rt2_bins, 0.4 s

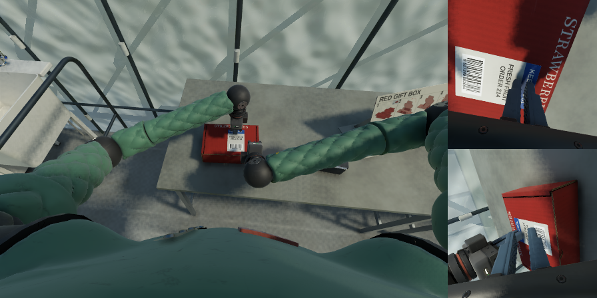R 526 -82 160, 78 1 -63, -63 -2 -78, 17. L 646 -19 102, 0 0 -100, 100 1 0, 6. Base. Head 3 60. Camera 131 3 831, 50 3 -87, 6 -100 0

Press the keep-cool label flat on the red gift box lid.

0 151 64 148 128 162 126 216 102 127 120 128 128 128 236 128 128 128 128 128
